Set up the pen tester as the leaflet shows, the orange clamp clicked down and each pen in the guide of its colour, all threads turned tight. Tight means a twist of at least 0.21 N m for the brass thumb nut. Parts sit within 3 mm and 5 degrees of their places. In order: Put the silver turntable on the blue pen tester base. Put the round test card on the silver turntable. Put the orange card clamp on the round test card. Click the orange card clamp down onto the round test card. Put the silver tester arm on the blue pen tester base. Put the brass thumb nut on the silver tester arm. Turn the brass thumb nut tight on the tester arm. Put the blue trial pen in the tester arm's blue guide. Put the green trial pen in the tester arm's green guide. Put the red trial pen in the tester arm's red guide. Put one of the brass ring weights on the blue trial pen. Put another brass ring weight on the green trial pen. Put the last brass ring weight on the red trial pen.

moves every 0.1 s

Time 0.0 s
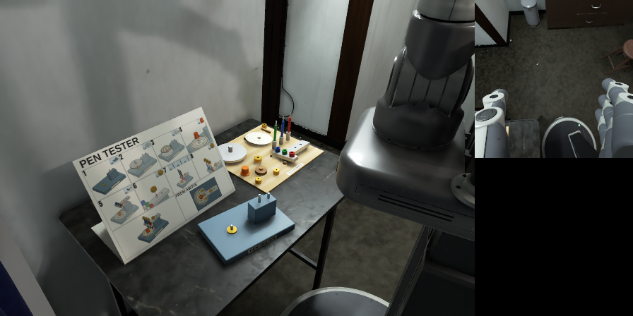C534 R659568500542583536563502422152t500408676i530590678m500590678r470590678e589461400

hold
B500500503
B500500509
B500500519
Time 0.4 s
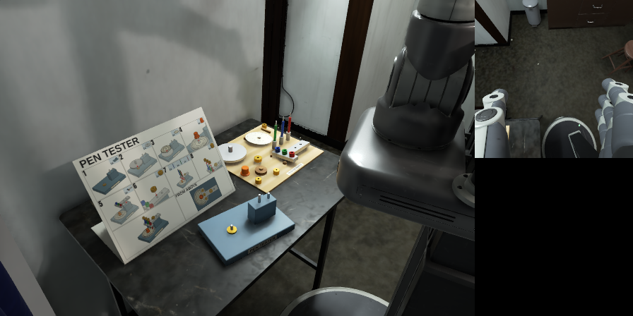C534 R657568501542583537564502423152t500408676i530590678m500590678r470590678e588461400

B500500529
R499500500 B500500538
B500500545
B500500553
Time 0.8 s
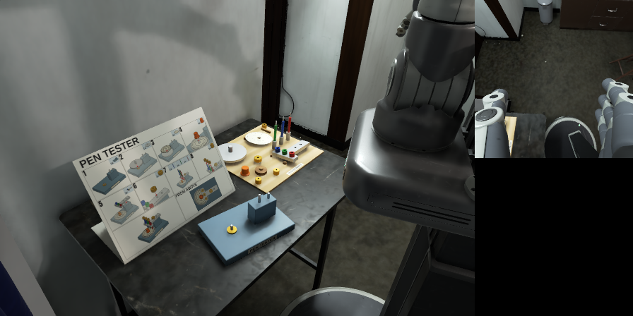C534 R643568508537583542573502432152t500408676i530590678m500590678r470590678e588461399

B500500559
R499500500 B500500565
B500500570
B500500574
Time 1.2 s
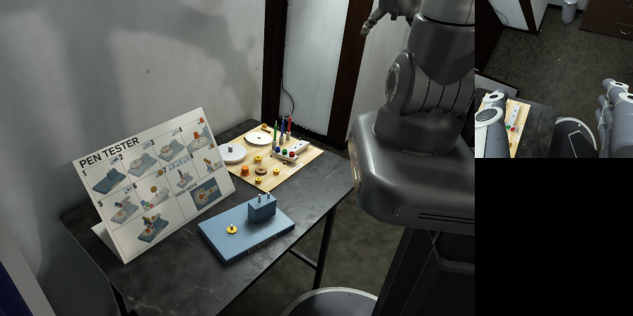C534 R617568514527583549586502448152t500408676i530590678m500590678r470590678e586461396

B500500577
B500500579
B500500579
B500500578
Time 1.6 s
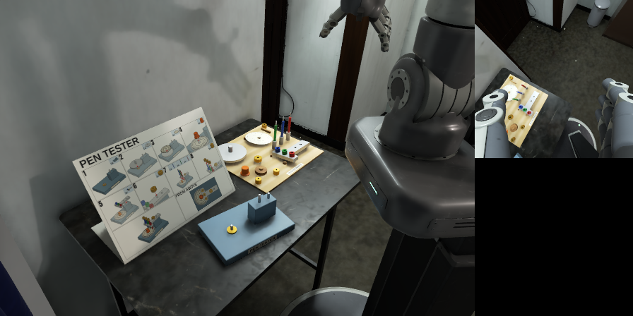C534 R587568514515583554596502471152t500408676i530590678m500590678r470590678e585461392

B500500576
B500500573
B500500570
B500500565
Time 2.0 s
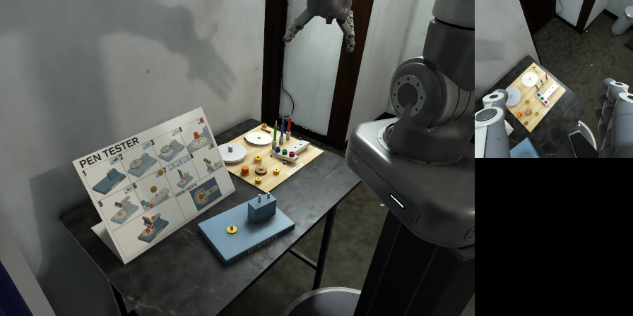C534 R560568508502583556600502493152t500408676i530590678m500590678r470590678e585461389

B500500559
B500500552
B500500545
B500500536
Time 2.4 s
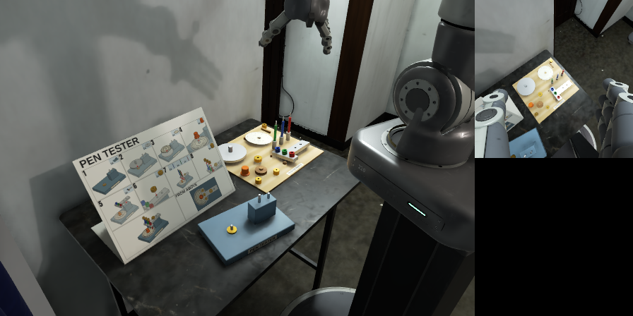C534 R542568501494583556600502508152t500408676i530590678m500590678r470590678e586461387

R500500501 B500500527
R501500501 B500500518
B500500510
B496500503
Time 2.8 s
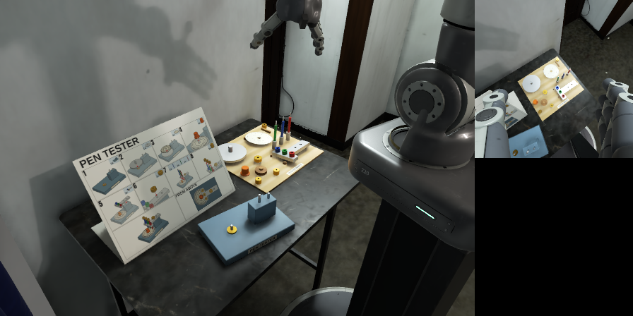C534 R537568498491583555599502513152t500408676i530590678m500590678r470590678e586461386

B487500499
B475500499
B463500500
B452500500
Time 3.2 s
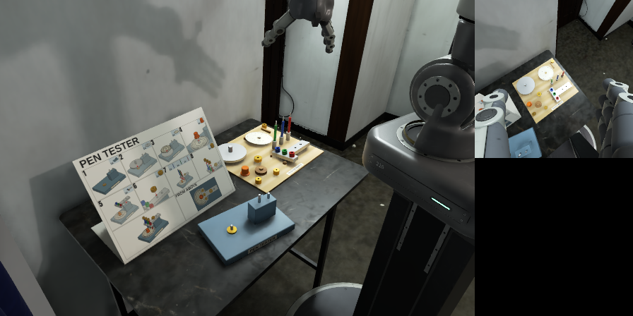C534 R548568504491583555599502513152t500408676i530590678m500590678r470590678e595461391

B445500500
B441500500
B439500500
B439500500
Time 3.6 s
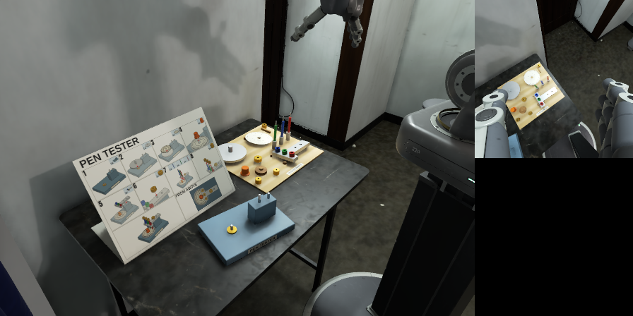C534 R572568517491583555599502513152t500408676i530590678m500590678r470590678e618461404

B443500500
B449500500
B457500500
B467500501
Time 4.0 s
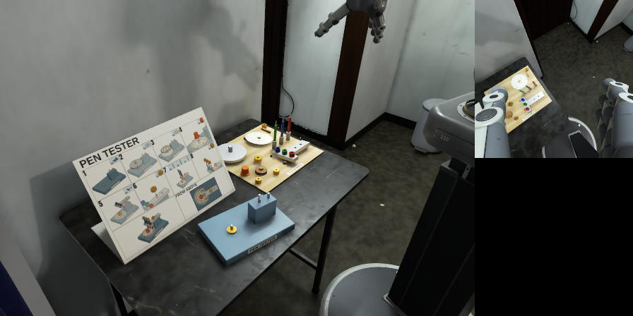C534 R591568528491583555599503513152t500408676i530590678m500590678r470590678e638461415

B480500501
B492500499
B499500494
B501500485
